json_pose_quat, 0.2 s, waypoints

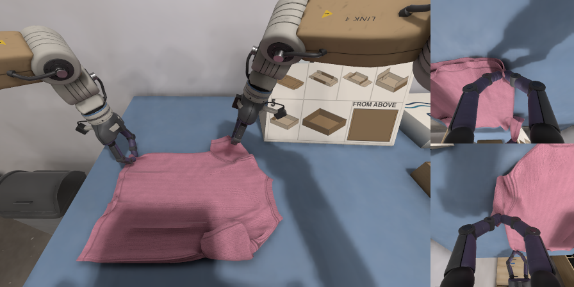R 502 -52 877, 6 24 -97, -98 20 -1, 0, tips 0 -9 143, 0 3 142. L 479 245 823, 0 -21 -98, 100 -1 0, 0, tips 0 10 145, 0 -7 144. Base. Head 0 45. Camera 118 2 1244, 70 0 -71, 0 -100 0
{"right": {"position": [0.502, -0.052, 0.877], "rotation": [0.100, -0.630, 0.767, 0.076], "gripper": 0.000, "thumb": [0.000, -0.009, 0.143], "index": [0.000, 0.003, 0.142]}, "left": {"position": [0.479, 0.245, 0.823], "rotation": [0.075, 0.707, 0.700, -0.073], "gripper": 0.000, "thumb": [0.000, 0.010, 0.145], "index": [0.000, -0.007, 0.144]}, "base": [0.000, 0.000, 0.000], "head": [0.002, 0.786]}

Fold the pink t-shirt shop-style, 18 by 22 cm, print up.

{"right": {"position": [0.485, -0.052, 0.890], "rotation": [0.097, -0.645, 0.753, 0.085], "thumb": [0.000, 0.016, 0.128], "index": [0.000, -0.028, 0.119]}, "left": {"position": [0.475, 0.245, 0.827], "rotation": [0.081, 0.707, 0.699, -0.068], "thumb": [0.000, -0.002, 0.139], "index": [0.000, 0.008, 0.137]}}
